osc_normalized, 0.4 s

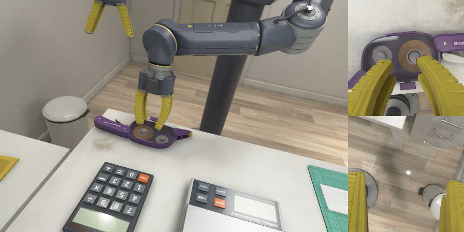R 562 -292 192, 30 16 -94, 50 -87 1, 110. L 695 -11 41, 25 8 -97, 29 -96 0, 36. Camera 1104 267 468, -70 -35 -62, -52 84 11

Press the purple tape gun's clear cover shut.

[0.000, 0.000, 0.000, 0.000, 0.000, 0.000, -1.00, -0.004, -0.001, -0.062, 0.000, 0.000, 0.000, 0.38]
